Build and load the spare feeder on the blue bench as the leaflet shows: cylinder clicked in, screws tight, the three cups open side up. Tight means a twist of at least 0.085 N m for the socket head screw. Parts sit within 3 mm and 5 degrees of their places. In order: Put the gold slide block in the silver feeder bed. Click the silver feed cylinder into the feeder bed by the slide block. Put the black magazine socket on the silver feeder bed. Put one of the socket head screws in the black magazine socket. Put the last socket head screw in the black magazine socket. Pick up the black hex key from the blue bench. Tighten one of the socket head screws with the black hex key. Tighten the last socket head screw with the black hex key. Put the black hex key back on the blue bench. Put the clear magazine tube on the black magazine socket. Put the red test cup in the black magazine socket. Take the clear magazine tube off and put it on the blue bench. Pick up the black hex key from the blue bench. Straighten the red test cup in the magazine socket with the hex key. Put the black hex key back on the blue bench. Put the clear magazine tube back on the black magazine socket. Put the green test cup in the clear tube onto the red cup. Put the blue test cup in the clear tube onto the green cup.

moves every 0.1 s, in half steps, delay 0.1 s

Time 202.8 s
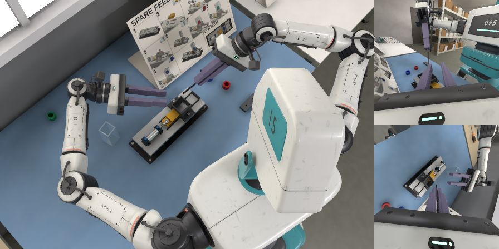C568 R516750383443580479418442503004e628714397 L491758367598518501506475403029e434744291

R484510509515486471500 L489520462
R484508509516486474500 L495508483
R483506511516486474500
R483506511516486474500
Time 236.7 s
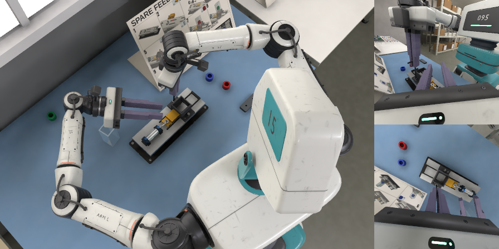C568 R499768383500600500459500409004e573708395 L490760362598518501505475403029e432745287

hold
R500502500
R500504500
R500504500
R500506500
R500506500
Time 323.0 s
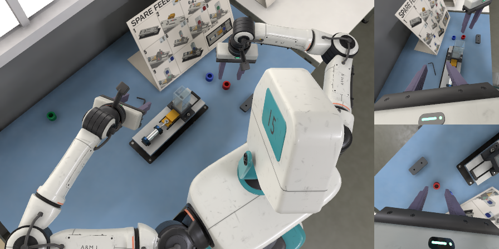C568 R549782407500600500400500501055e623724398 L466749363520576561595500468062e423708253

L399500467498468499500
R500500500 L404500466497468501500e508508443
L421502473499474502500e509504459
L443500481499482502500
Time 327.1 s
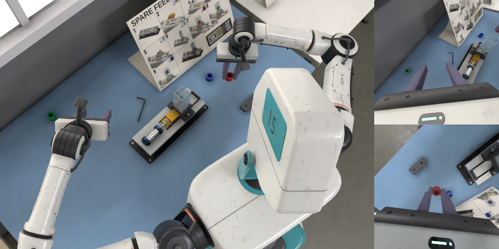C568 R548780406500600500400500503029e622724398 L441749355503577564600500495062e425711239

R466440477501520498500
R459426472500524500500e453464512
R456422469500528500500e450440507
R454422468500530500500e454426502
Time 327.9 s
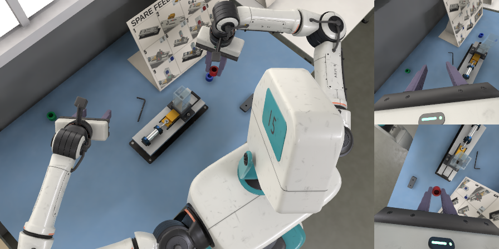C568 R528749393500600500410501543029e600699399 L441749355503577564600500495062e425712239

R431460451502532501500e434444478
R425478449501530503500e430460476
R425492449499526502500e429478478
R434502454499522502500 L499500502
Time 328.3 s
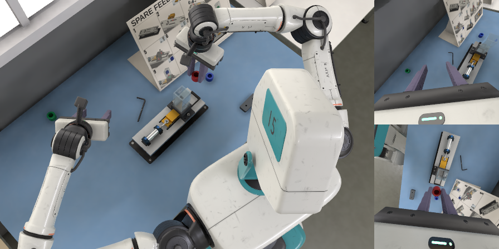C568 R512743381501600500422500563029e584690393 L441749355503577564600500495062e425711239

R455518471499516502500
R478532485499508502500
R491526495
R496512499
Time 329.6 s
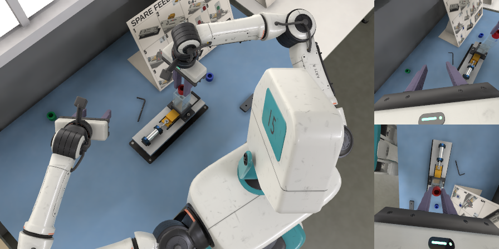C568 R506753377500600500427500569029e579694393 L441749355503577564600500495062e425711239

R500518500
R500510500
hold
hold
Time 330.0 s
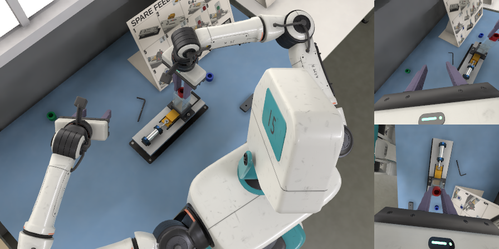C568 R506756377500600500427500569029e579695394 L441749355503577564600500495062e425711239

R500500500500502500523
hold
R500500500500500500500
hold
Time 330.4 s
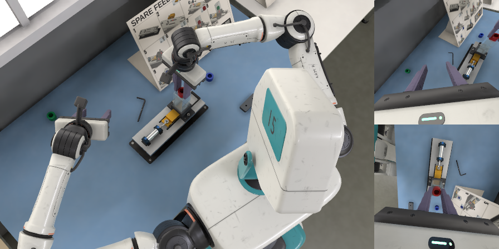C568 R506756377500600500428500569029e579695394 L441749355503577564600500495062e425711239

hold
hold
R500496500
R498484499499500502500
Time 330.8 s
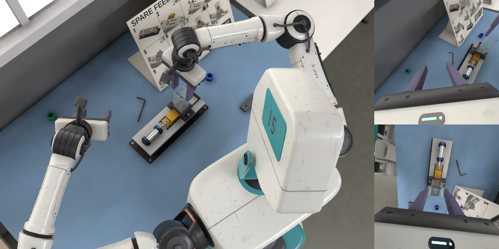C568 R506756377500600500428500569052e579695394 L441749355503577564600500495062e425711239

R499472497496500505500
R497476497487500512500
R495488496480500518500
R494494493478500520500
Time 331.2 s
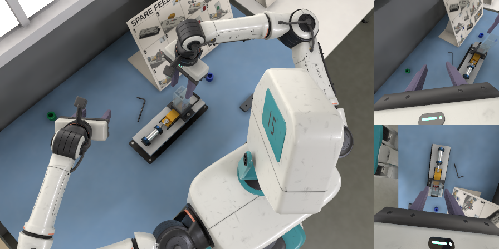C568 R505751376491599491428500569052e584696395 L441749355503577564600500495062e425711239

R494494493480500520500
R494494493480500518500
R495494496484500515500
R497496497490500509500
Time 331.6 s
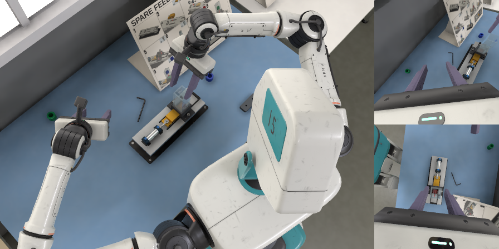C568 R504750375478595477428500569052e591702399 L441749355503577564600500495062e425711239

hold
hold
hold
hold
R501506503493500506515
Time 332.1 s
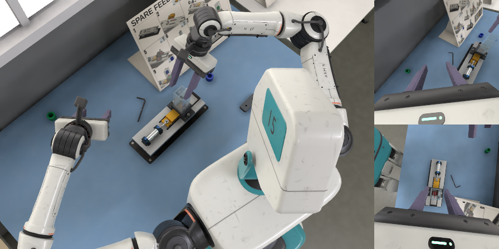C568 R503749374477594475428500569052e592703399 L441749355503577564600500495062e425711239

R501510503486500514500
R502512501480500518500
R502512501480498520500
R502514501479498522500e547540505
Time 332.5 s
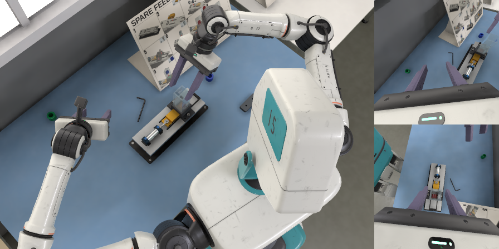C568 R504752375465586463427500569066e600711401 L441749355503577564600500495062e425711239

R501516503480500520500
R501528503484500513500
R500540500491500507500
R498546499
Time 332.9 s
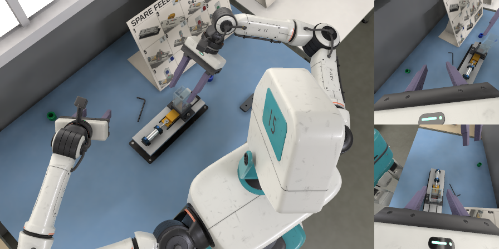C568 R504758375456577454427500569067e607719401 L441749355503577564600500495062e425711239

R500544500499500502500
R500530500
R500514500
R500506500
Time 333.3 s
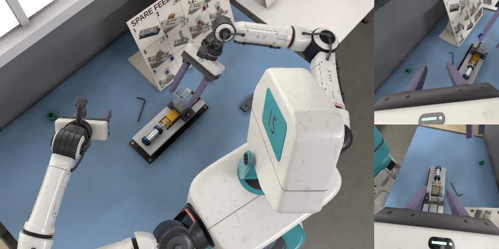C568 R504765375455576453427499569067e608723401 L441749355503577564600500495062e425711239

hold
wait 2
R500498500500500500460
R500498500500500500460
R500500500500500500460
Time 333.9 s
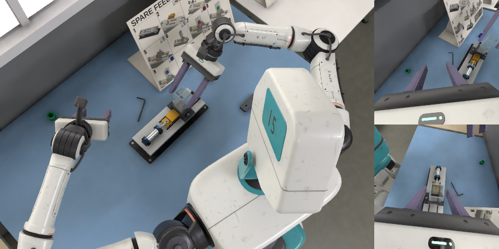C568 R504765375456576453427499569063e608723401 L441749355503577564600500495062e425711239

R500500500500500500460
R500500500500500500460
hold
R500490500
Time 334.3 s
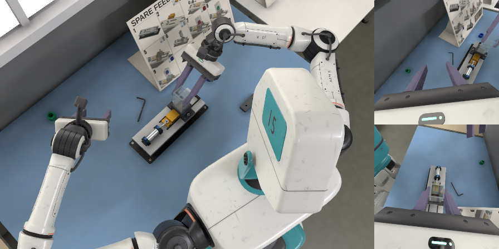C568 R504765375456576453427499569041e608723401 L441749355503577564600500495062e425711239

R500470500
R512460507
R534462519
R558480534
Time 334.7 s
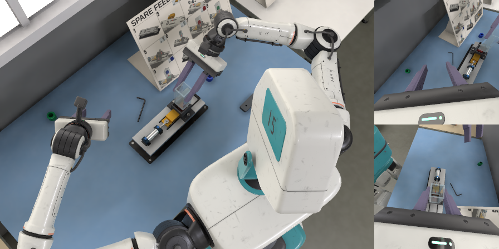C568 R507758377455577454427499569041e611720401 L441749355503577564600500495062e425711239

R577508546
R584532548
R582544550
R576554547e554512482
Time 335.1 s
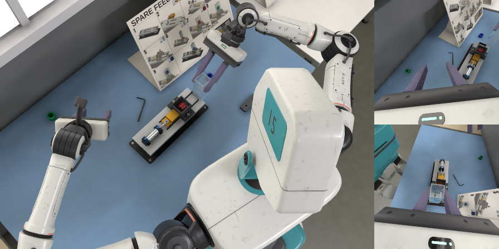C568 R525763388455576453427499569041e626723397 L441749355503577564600500495062e425711239

R571564545e550510480
R562566540
R552558532
R537542522
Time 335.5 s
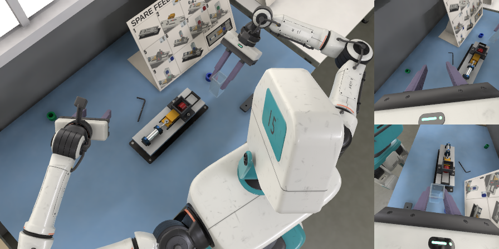C568 R539777396455576453427499569041e636726393 L441749355503577564600500495062e425711239

R517522511501500498500
R505508504
hold
hold
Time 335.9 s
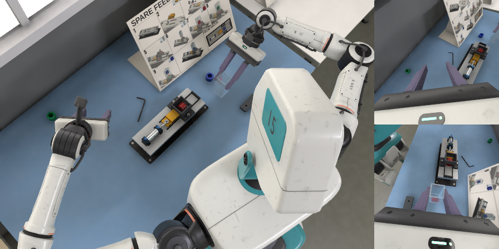C568 R541780398456577453427500569041e637727393 L441749355503577564600500495062e425711239

hold
R507512494
R512522490
R510524491
R504518495
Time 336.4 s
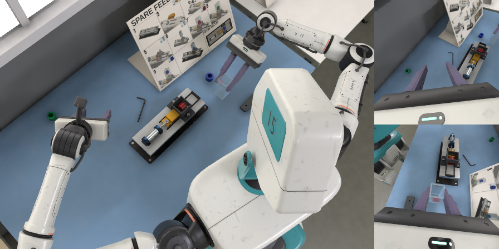C568 R543783397456577453427500569041e639728392 L441749355503577564600500495062e425711239

R501510498
hold
hold
R499502502500500500522 L488500481
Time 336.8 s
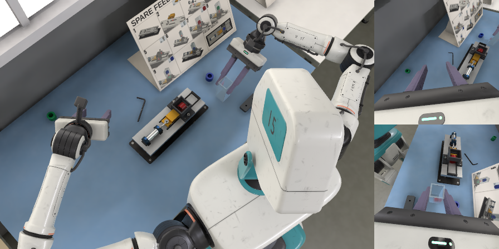C568 R543785396456576453427500569041e639729391 L441749355503577564600500495062e425711239

L473500458
R500502500 L462500437
L456502428
L462502437
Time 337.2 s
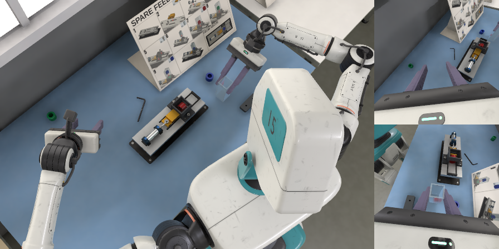C568 R543785396456576453427500569059e639729391 L434749342503577564600500495062e430716226

R500496500 L471500453
R500478500 L484500475
R499454502
R501434509501498498500
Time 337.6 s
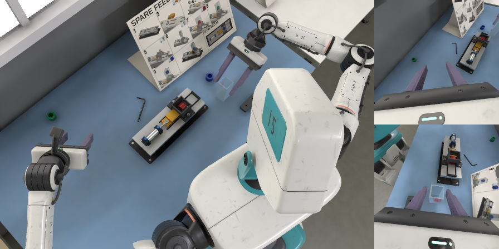C568 R543780396455576453427499569063e639727391 L430749335503577564600500495062e433719220

R495426513503496497500
R460442511510492495500
R423468506516486491500
R405484503519484488500e392476539
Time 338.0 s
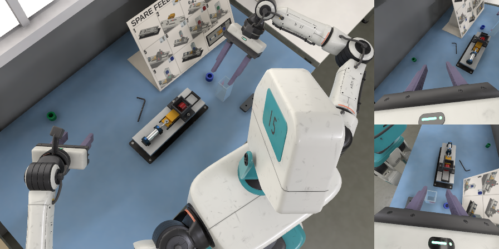C568 R535767399462582456423498564063e628723397 L430749335503577564600500495062e433718220

R402488500519484488500e386472530
R404490499521484491500e389470518
R404494499521484491500
R404498494522484491500
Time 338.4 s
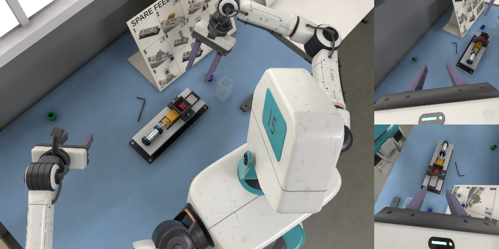C568 R513765398474590465415496553063e602717401 L430749336503577564600500495062e433718220

R405508486523484489500
R408518477523482489500
R412528472523482489500
R420538464522484491500
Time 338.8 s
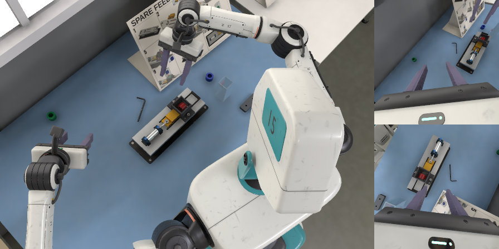C568 R493769393487597478408497540063e575713396 L430749336503577564600500495062e433718220

R426546458522484491500
R429550455521484491500
R434550454521484491500
R442546459518486492500
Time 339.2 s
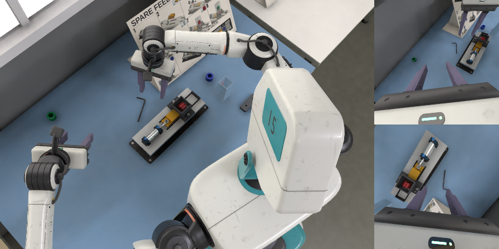C568 R477779383497600493404499527063e554714385 L430749336503577564600500495062e433718220

R455538466515488495500
R473522479
R488508493504498500500
hold
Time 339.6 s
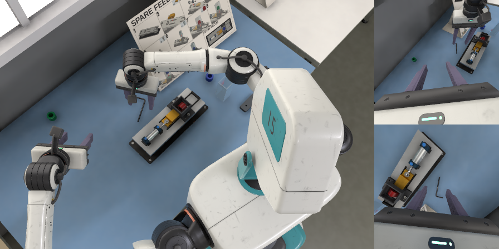C568 R470785379500600500402500522063e545715377 L430749336503577564600500495062e433718220

hold
R500500500
hold
hold
R498524499500502500469
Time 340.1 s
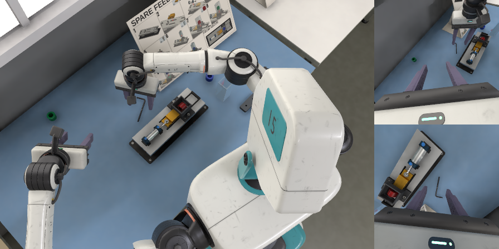C568 R470785379500600500402500522063e545715377 L430749336503577564600500495062e433718220

R496548499
R496558500500502500500
R496556500499504502500
R498546499
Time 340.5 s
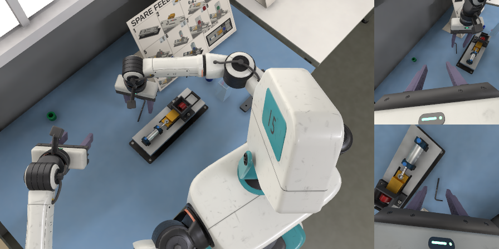C568 R470795378500600500403500524050e544722376 L430749336503577564600500495062e433718220

R498534499
R498520499
R500510500
hold
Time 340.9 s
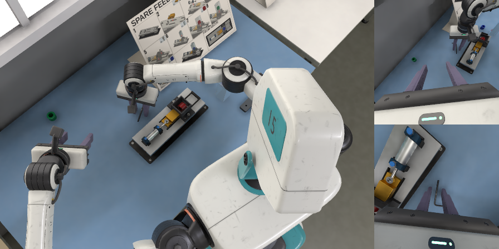C568 R469801378500600500403500524032e544724375 L430749336503577564600500495062e433718220

R500502500
hold
hold
R500502500500500500469
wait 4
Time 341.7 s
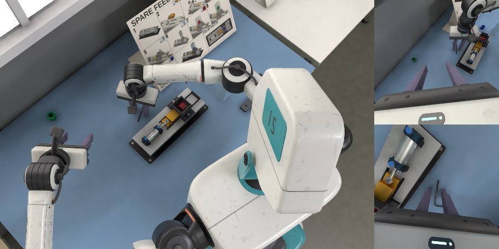C568 R469801378500600500403500524024e544724375 L430749335503577564600500495062e433718220

hold
hold
hold
R499492502
R499476502
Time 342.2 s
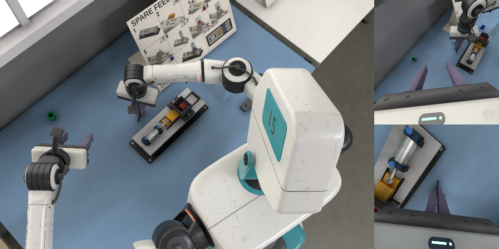C568 R469801378500600500403500524005e544724375 L430749335503577564600500495062e433718220

R500456500
R501442498
R500440500
R500448500
